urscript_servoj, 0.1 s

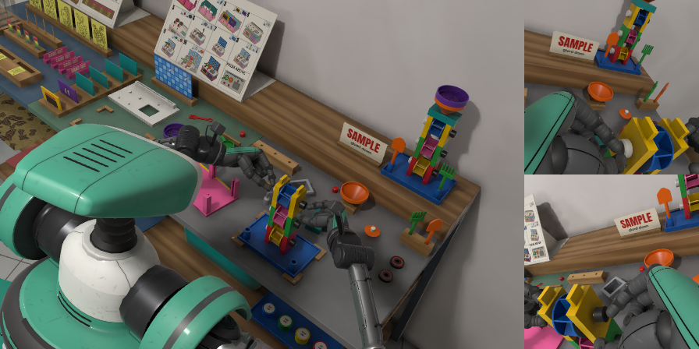R joints 62 77 -51 123 94 -28 59, 516 -121 200, 1 87 -49, 100 -1 0, 13, tips 15 27 124, 15 67 125, 7 43 74, -10 40 66, -21 39 59. L joints 57 46 -42 122 57 -49 82, 527 -2 202, 0 -86 -51, -100 0 0, 0, tips 15 -37 124, 17 -53 124, 6 -44 74, -10 -40 66, -21 -39 59. Torso joints 174. Base. Camera -256 -505 1079, 61 41 -67, 63 -77 10
servoj([1.0855, 1.3381, -0.8906, 2.1496, 1.6375, -0.4845, 1.0321]) # right
rq_move(220) # right
set_thumb([0.015, 0.027, 0.124]) # right
set_index([0.015, 0.067, 0.125]) # right
set_middle([0.007, 0.043, 0.074]) # right
set_ring([-0.010, 0.040, 0.066]) # right
set_little([-0.021, 0.039, 0.059]) # right
servoj([0.9910, 0.8000, -0.7411, 2.1242, 0.9926, -0.8538, 1.4342]) # left
rq_move(255) # left
set_thumb([0.015, -0.037, 0.124]) # left
set_index([0.017, -0.053, 0.124]) # left
set_middle([0.006, -0.044, 0.074]) # left
set_ring([-0.010, -0.040, 0.066]) # left
set_little([-0.021, -0.039, 0.059]) # left
set_torso([0.174])
set_base([0.000, 0.000, 0.0000])

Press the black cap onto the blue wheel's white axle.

servoj([1.0929, 1.3137, -0.8977, 2.1566, 1.6003, -0.4921, 1.0670]) # right
rq_move(218) # right
set_index([0.014, 0.068, 0.125]) # right
set_middle([0.007, 0.043, 0.073]) # right
servoj([0.9964, 0.7718, -0.7546, 2.1206, 0.9692, -0.8587, 1.4474]) # left
set_thumb([0.015, -0.038, 0.124]) # left
set_index([0.016, -0.057, 0.126]) # left
set_middle([0.006, -0.044, 0.073]) # left
set_base([0.000, 0.000, -0.0001])
